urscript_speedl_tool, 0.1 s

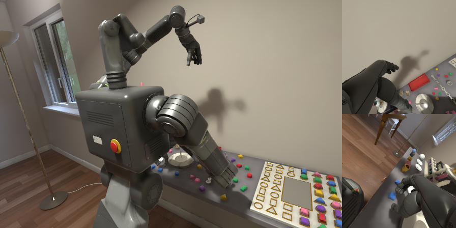R -103 552 864, 0 100 0, -85 0 52, 32, tips 15 23 124, 24 70 125, 6 70 125, -10 41 66, -21 39 60. L 115 17 901, 0 100 0, -58 0 -81, 96, tips 15 12 123, 21 -106 124, 4 -106 125, -13 -107 122, -28 -104 102. Base. Camera 608, -3 29 96, 100 9 0

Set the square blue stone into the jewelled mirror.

speedl(in_tool([-0.003, 0.041, 0.059, 0.01, 0.01, -0.14]), a=5) # right
rq_move(170) # right
set_thumb([0.000, 0.000, 0.000]) # right
set_index([0.000, 0.000, 0.000]) # right
set_middle([0.000, 0.000, 0.000]) # right
set_ring([0.000, 0.000, 0.000]) # right
set_little([0.000, 0.000, 0.000]) # right
speedl(in_tool([0.000, 0.000, 0.000, 0.00, 0.00, 0.00]), a=5) # left
rq_move(0) # left
set_thumb([0.000, 0.000, 0.000]) # left
set_index([0.000, 0.000, 0.000]) # left
set_middle([0.000, 0.000, 0.000]) # left
set_ring([0.000, 0.000, 0.000]) # left
set_little([0.000, 0.000, 0.000]) # left
set_base([0.000, 0.000, 0.00])
